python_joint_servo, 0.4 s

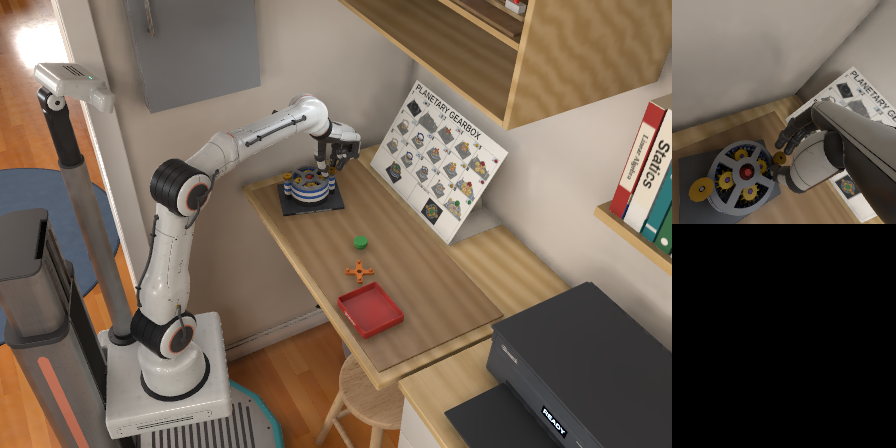R joints -39 13 85 -11 52 -18, 559 440 111, 0 0 -100, 75 67 0, 29, tips 21 41 177, 34 92 178, 9 92 178, -14 57 94, -30 56 84. Torso joints 269. Base. Camera 215 -1037 1245, 18 73 -67, 97 -23 1
arm.servo_j([-0.680, 0.231, 1.488, -0.196, 0.906, -0.307])
arm.gripper.move(0.029)
arm.move_thumb(0.021, 0.041, 0.177)
arm.move_index(0.034, 0.092, 0.178)
arm.move_middle(0.009, 0.092, 0.178)
arm.move_ring(-0.014, 0.057, 0.094)
arm.move_little(-0.030, 0.056, 0.084)
torso.move(0.269)
base.move(0.000, 0.000, 0.000)

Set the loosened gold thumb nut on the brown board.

arm.gripper.move(0.015)
arm.move_thumb(0.021, 0.049, 0.177)
arm.move_index(0.034, 0.082, 0.178)
arm.move_middle(0.009, 0.084, 0.178)
arm.move_ring(-0.014, 0.057, 0.093)
